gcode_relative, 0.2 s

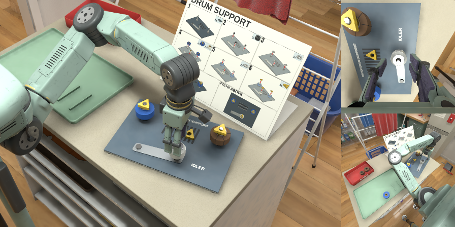R 499 -341 91, 0 0 -100, -96 -28 0, 57. Base. Camera -75 -801 980, 52 44 -73, 65 -76 0

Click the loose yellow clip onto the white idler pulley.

G91 G1 X8.9 Y2.7 Z9.4 A0.0 B0.0 C0.0 S86.5
